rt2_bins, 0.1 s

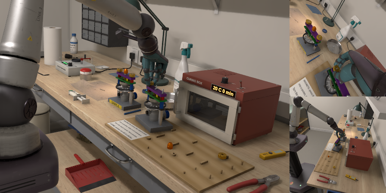R 583 149 162, 0 0 -100, 91 42 0, 17, tips 14 31 124, 24 62 126, 6 63 125, -10 42 56, -22 42 51. Base. Camera -98 -702 456, 58 75 -31, 80 -59 7

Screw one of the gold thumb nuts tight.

0 128 127 127 128 128 112 249 128 128 128 128 128 128 128 128 128 128 128 128 128 128 128 128 128 128
